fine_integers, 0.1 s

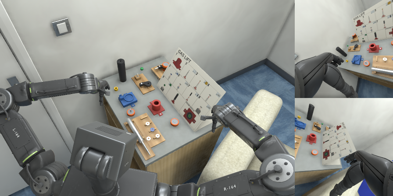R 465 -326 1047, 0 0 -100, 100 0 0, 81, tips 13 -10 103, 18 89 104, 3 90 105, -11 90 102, -24 88 86. L 504 178 1062, 0 0 -100, -100 0 0, 81, tips 13 10 103, 18 -89 104, 3 -90 105, -11 -90 102, -24 -88 86. Base. Camera -136 -160 1865, 63 13 -77, 19 -98 -1
46517,-32601,104667,-22181,-22214,-1,8060,1252,-1034,10329,1775,8898,10427,330,8962,10528,-1055,8989,10218,-2367,8784,8576,50354,17788,106161,22215,-22204,-6,8060,1263,1034,10330,1775,-8905,10425,332,-8954,10524,-1055,-9011,10210,-2364,-8789,8573,0,0,0

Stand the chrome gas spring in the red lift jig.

46636,-32482,104643,-22186,-22219,18,8060,1252,-1034,10329,1776,8898,10428,330,8961,10529,-1056,8989,10218,-2367,8783,8577,50473,17903,106075,22212,-22200,8,8060,1263,1034,10330,1775,-8905,10425,332,-8954,10524,-1055,-9011,10210,-2364,-8789,8573,2206,5192,-1179
